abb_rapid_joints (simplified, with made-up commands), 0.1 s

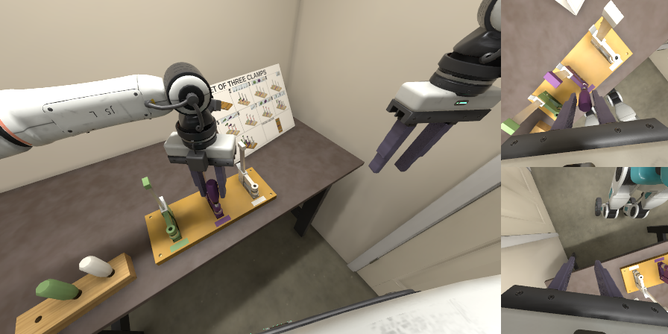R joints 112 80 -86 119 -74 110 -130, 339 -370 1068, 0 0 -100, 15 99 0, 50. L joints 96 16 -90 94 -84 91 61, 429 17 969, 0 0 -100, -30 -96 0, 39. Torso joints 364. Base. Camera 149 -18 1334, 68 -15 -72, -22 -97 0
T_ROB_R: MoveAbsJ [111.9,80.1,-85.8,118.9,-73.5,110.2,-129.6], v10, fine, tool0;
T_ROB_R: g_MoveTo 49.7;
T_ROB_L: MoveAbsJ [96.0,15.7,-89.9,94.4,-84.0,91.5,61.5], v10, fine, tool0;
T_ROB_L: g_MoveTo 39.0;
Set_torso [363.6];
Set_base [0.0,0.0,0.0];

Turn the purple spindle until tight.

T_ROB_L: MoveAbsJ [96.5,15.8,-90.6,94.4,-83.4,90.8,89.3], v30, fine, tool0;
Set_base [0.1,0.0,0.0];
